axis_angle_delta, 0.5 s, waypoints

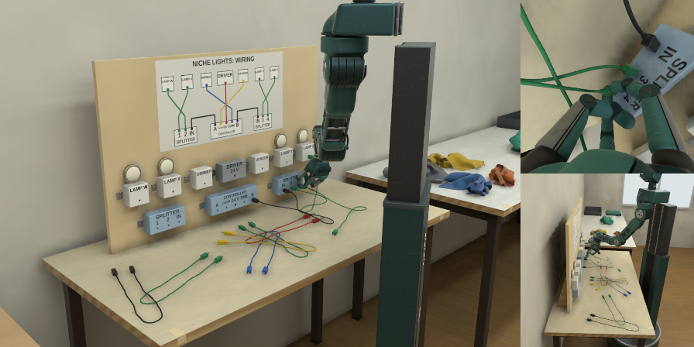R 321 -471 62, 54 -27 -80, 71 -35 60, 21, tips 0 29 105, 13 7 149, -11 6 148. Base. Camera -264 1595 735, 34 -90 -28, -94 -35 -1

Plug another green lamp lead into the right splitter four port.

position: 0.4 -0.2 0.0; rotation: -0.04 -0.53 0.85 0.2; gripper: 0.7; thumb: 0.0 0.0 0.0; index: -1.8 -1.1 -1.3; middle: 1.7 -1.0 -1.1
base: 0.0 0.0 0.0
